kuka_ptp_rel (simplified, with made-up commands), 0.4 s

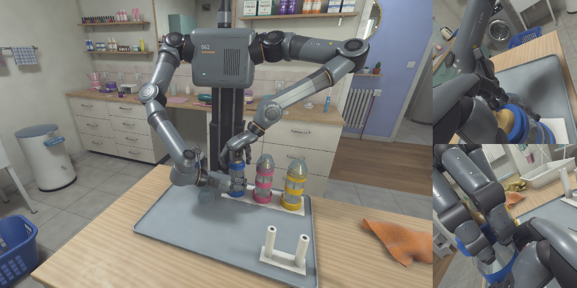R joints 46 17 -69 56 135 -57 -31, 410 120 78, -78 45 -43, 50 87 0, 54, tips 17 11 124, 27 81 125, 6 82 125, -14 43 57. L joints 52 78 -91 132 50 -26 14, 411 118 153, -1 1 -100, -40 92 1, 75, tips 17 -1 124, 28 -93 125, 6 -92 124, -13 -40 66. Torso joints 833. Camera 1073 185 550, -88 -19 -44, -21 98 0

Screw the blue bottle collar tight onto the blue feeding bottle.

R: GRIP(38.9)
L: PTP_REL {A1 -23.79, A2 -7.91, A3 16.27, A4 2.61, A5 -36.94, A6 -26.00, A7 48.21}
L: GRIP(75.0)
